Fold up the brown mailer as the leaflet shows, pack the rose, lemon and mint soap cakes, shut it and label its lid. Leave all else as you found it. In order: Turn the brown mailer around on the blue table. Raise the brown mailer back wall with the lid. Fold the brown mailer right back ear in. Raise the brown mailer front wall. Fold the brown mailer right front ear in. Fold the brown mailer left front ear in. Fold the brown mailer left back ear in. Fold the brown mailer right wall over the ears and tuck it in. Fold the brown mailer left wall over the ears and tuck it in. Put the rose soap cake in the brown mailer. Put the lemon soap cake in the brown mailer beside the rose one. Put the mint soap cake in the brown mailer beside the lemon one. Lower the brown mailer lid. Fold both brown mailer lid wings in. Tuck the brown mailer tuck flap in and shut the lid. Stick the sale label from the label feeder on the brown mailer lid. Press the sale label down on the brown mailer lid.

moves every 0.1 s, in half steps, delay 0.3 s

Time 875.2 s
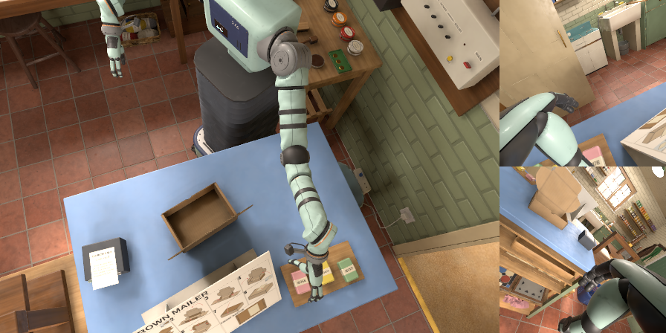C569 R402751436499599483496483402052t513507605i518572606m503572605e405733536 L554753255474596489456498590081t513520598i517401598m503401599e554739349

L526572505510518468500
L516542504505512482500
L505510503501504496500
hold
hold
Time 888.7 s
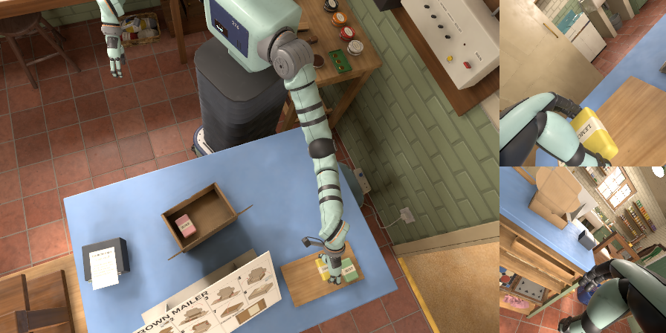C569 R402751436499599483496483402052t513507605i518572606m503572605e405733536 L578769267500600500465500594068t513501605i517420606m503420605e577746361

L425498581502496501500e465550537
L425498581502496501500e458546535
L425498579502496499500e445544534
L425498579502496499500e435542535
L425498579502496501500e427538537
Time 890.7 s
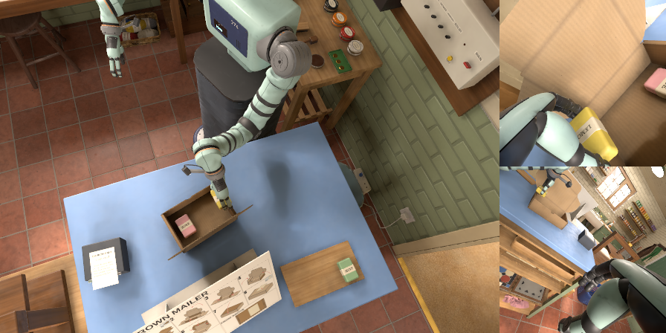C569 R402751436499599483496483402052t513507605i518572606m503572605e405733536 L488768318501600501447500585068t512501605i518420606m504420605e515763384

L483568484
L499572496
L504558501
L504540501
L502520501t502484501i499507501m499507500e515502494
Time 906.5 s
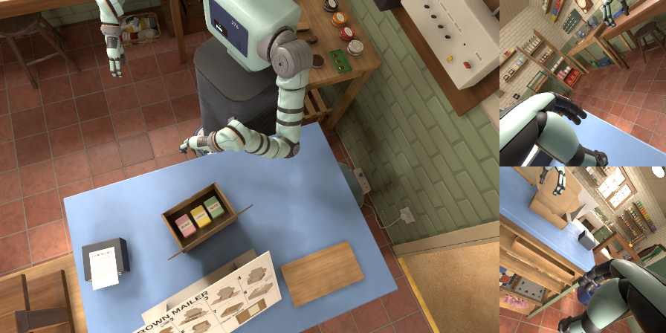C569 R402750435499599483497483402052t513507605i518572606m503572605e402733534 L473750357482598501598518497054t513493605i518428605m503427605e552762370

B514477542
B516473548
B518470554
B520467560
B521464565
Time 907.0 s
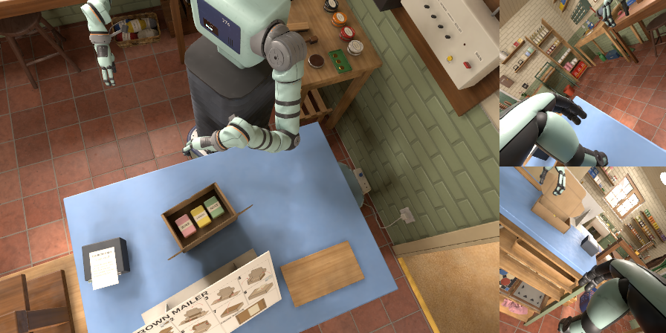C569 R394751424502599483510483402052t513507605i518572606m503572605e380733521 L475750356483598498598518510054t513493605i518428605m503427605e552762381

B523462569
B525460572
B526458575
B527457578
B528456580
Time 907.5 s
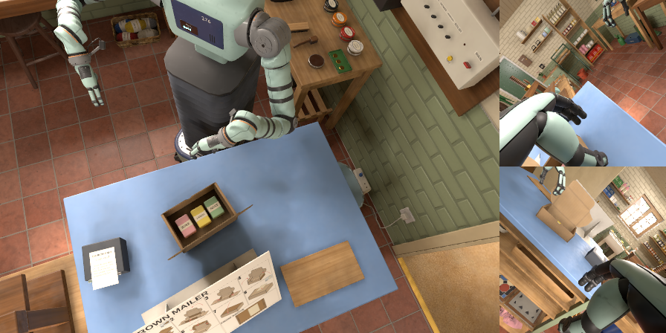C569 R386751401506599484534483407052t513507605i518572606m503572605e347733490 L480750355484598494592518534054t513493605i518428605m503427605e549762398

B528456581
B528456582
B528455582
B528455582
B527457580
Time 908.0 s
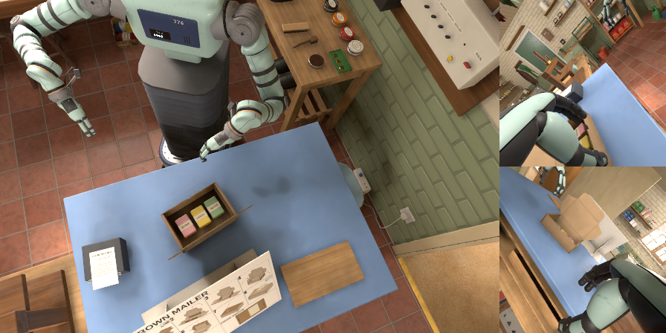C569 R383751371511599487560483422052t513507605i518572606m503572605e319733444 L487750356486598489578517560054t513493605i518428605m503427605e539762418

B527458577
B526458575
B524460571
B523463567
B521466563
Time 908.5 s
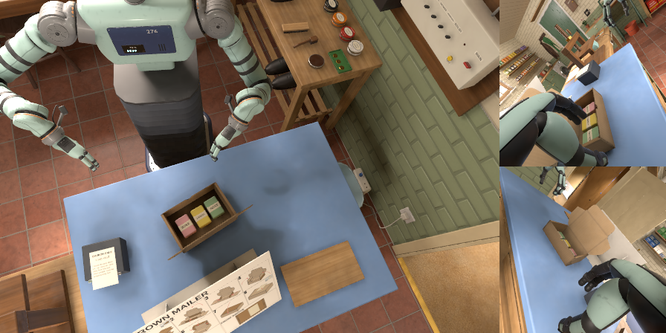C569 R390751341514599491581483444052t513507605i518572606m503572605e307733391 L494750358490598486556517581054t513493605i518428605m503427605e525762433

B519468558
B517471552
B515474546
B513478540
B511482533
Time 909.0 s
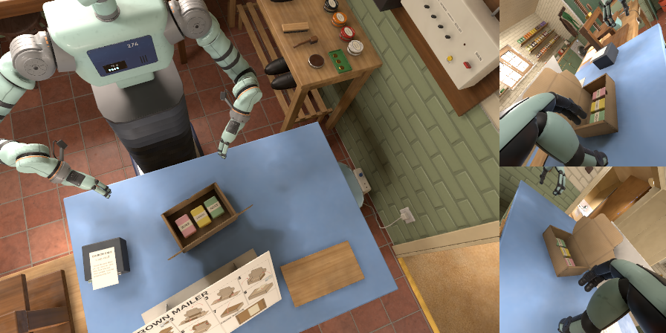C569 R402751319516599494592483465052t513507605i518572606m503572605e308733350 L498750362494598484534517592054t513493605i518428605m503427605e510762442

B509485526
B506489519
B503494512
hold
hold
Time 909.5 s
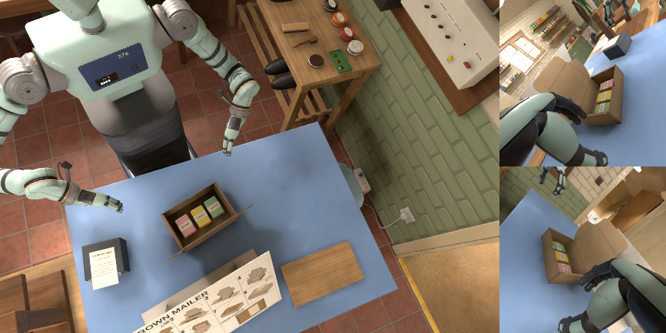C569 R410751309517599497596483478052t513507605i518572606m503572605e313733330 L500750364496598483522517596054t513493605i518428605m503427605e503762445

hold
hold
hold
hold
hold
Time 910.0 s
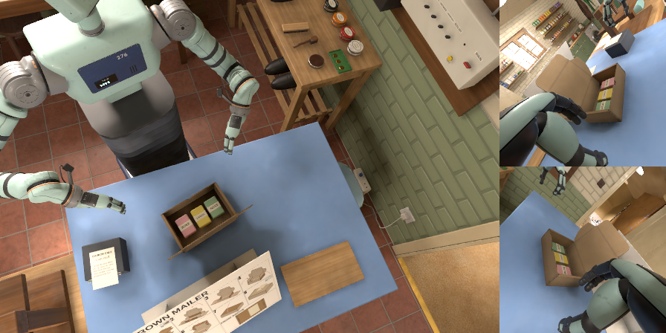C569 R411750309517599497596483479052t513507605i518572606m503572605e313733328 L501750365496598483520517596054t513493605i518428605m503427605e502762445

hold
hold
R531482479516510489500t500502500m500499500 L517496472498486521500t500498500i500502500m500501500
R564468455533520478500t500507500i500496500m500497500 L536494442497472540500t500493500i500505500m500502500
R578466445539522475500t500501500i500500499m500499500 L543494432497468547500t500499500i500501500m500501500e487502446
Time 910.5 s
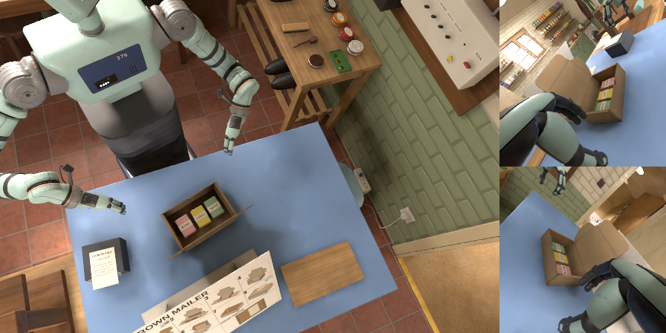C569 R411751309517599497596483479052t513507605i518572606m503572605e313733329 L500750365496598483521517596054t513493605i518428605m503427605e502762445

R578464445539524475500t500509499i500494499m500496499 L541494432495466549500t500494500i500504500m500503500e482504443
R575462448538524473500t500499500i500499500m500498500 L538494435495466547500t500501500i500501500e483502447
R574464452538524473500t500499500i500498500m500498500 L538492437495466547500t499500500e483498449
R574464452538524473500 L536492438493466548500m500502500
R575464450538524473500t500501500i500499500m500498500 L536494436495464547500t500499500i500501500m500503500
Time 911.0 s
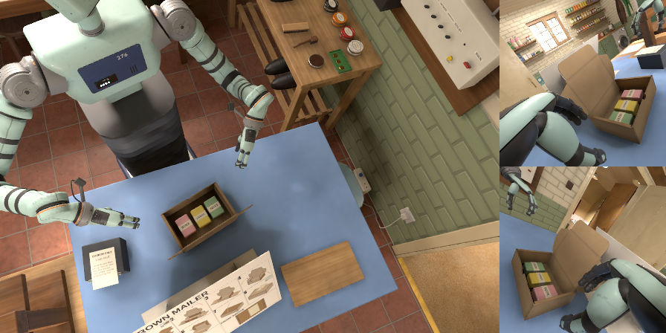C569 R430743297537590522586475456042t513513604i518568605m503569605e331737320 L509750348464590476487521597046t513489605i518432605m503430605e500762432

R577466449538526473500t500505499i500497500m500499500 L538496435495464547500t500496500i500503500m500501500
R577468449539526475500t500502500i500498500m500498500 L537496433495466547500t500498500i500502500m500502500
R576466452539526475500t500505500i500497500m500498500e582506498 L537496433495464547500t500497500i500502500e481486447
R569468456535524476500t500499500i500500501 L533496441495466543500t500492499i500506500m500504500e480486452
R542480473520516484500i500501500 L517496466497478526500t500501500i500501500m500501500
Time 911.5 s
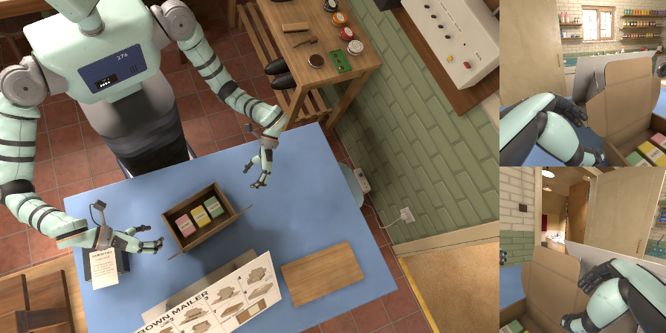C569 R452733283564565541567478429040t513514604i518566605m503567605e352738316 L519748329438565457450510586042t513487605i518433605m503433605e497759418

Ri500501500 L504496491t500502500i500499500
R499494504501502498500 L499494502498498501500
hold
Lt500501500
R500498500
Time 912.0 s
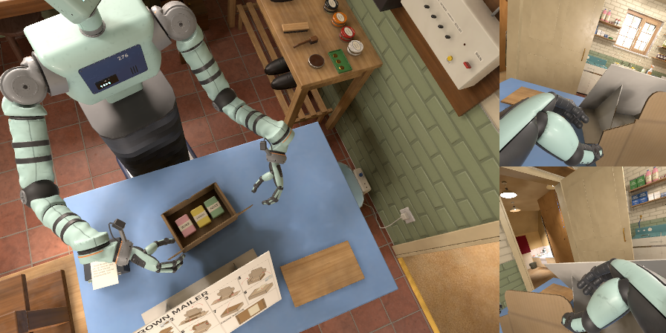C569 R464728275577547543555486418039t513514604i518566605m503565605e362738316 L524747318433547443434497575038t513486605i518435605m503435605e494757412

hold
R498496501 L499498502
R498496501 L499498504
L499496504
R499496502
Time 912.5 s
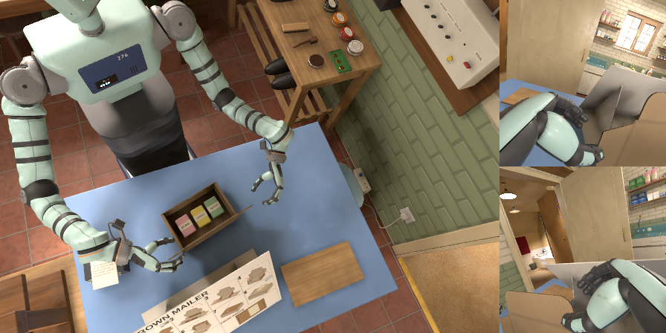C569 R464728275577546544555486417039t513513604i518566605m503565605e362738316 L525747318433547443434497575040t513487604i518435605m503435605e494757412

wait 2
Lt500501500i500498500
Lt500506501i500493501m500496501
Lt500514501i500487501m500488501
Lt500519499i500481499m500481500
Lt501515499i500484498m500481499
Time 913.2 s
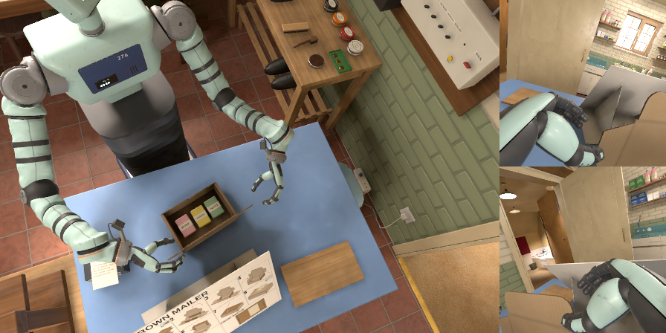C569 R464728275577546543555486417039t513513604i518566605m503565605e362738316 L525747319433547443434497575043t512488605i518432606m503434606e494757412

Lt500511498i500490498m500487499
hold
hold
hold
R518508512t500501500i500499500
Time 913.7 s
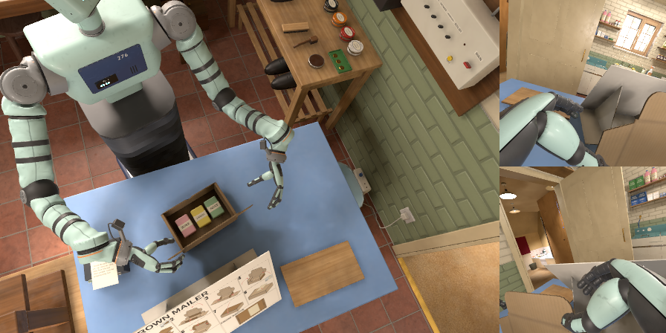C569 R464728275577546543555486417039t513513604i518566605m503565605e362738316 L525747319433547443434497575081t513509604i518411604m503411606e494757412

R538518523t500505500i500496500m500499500
R543522527t500502500i500498500m500498500
R540522524t500504500i500495500m500495500
R525512516t500504500i500495500
Ri500495500m500496500
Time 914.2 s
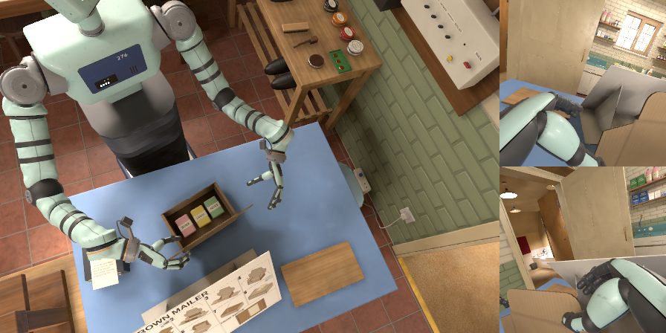C569 R471731278577546544555486417035t513516604i518563605m503564605e367740318 L525747319433547443434497575081t512510603i518411604m503410605e494757412

R497498503t500504500i500495500m500496500
Rt500503500i500495500m500496500
Rt500503500i500495500m500496500
Rt500504500i500495500m500496500
Rt500504500i500495500m500496500
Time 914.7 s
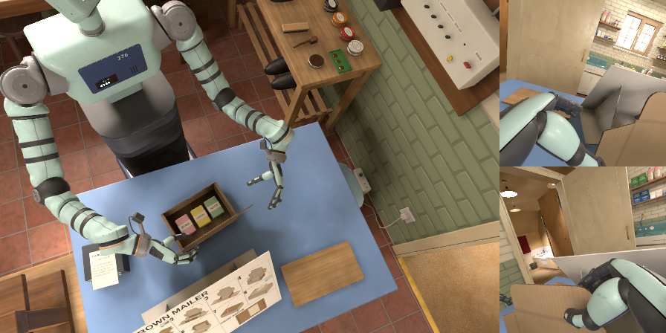C569 R474733280577546543555486417023t513521604i517556605m503558605e369741319 L525747319433547443434497575081t512510603i518411604m503410605e494757412

Rt500504500i500494500m500495500
Rt500504500i500494500m500495500
Rt500504500i500494500m500495500
Rt500504500i500494499m500495500
Rt500504500i500495499m500495500
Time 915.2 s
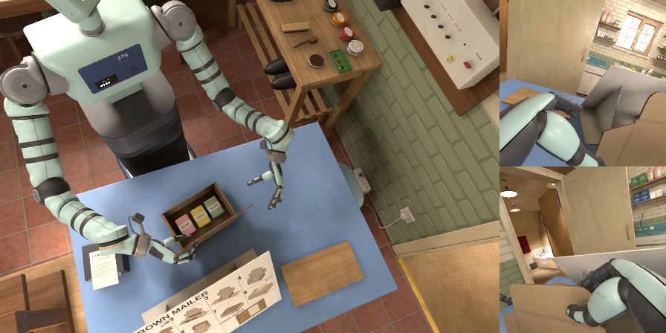C569 R474733280577546543555486417011t513526604i518548606m503551605e369741319 L525747319433547443434497575081t512510603i518411604m503410605e494757412

Rt500504500i500498500m500495500
Rt500501500m500499500
Rt500507498i499494498m500499499
Rt501512495i499490495m500498498
Rt501515494i499488494m500497498
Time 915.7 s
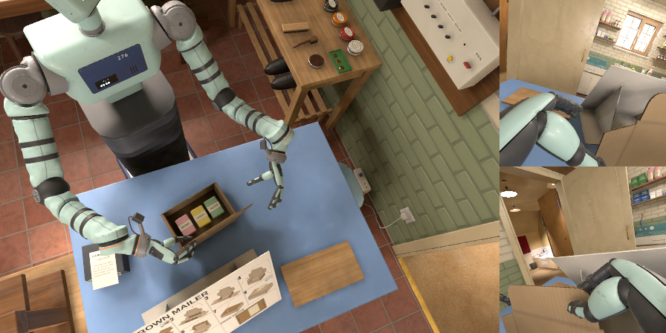C569 R474733280577546543555486417002t513530605i518544606m503544605e369741319 L525747319433547443434497575081t512510603i518411604m503410605e494757412

R497496505495500497500
R488492518482500488500t501514495i499487495m501497499
R481492528469500480500
R487498520460500476500
R496504509454498476500
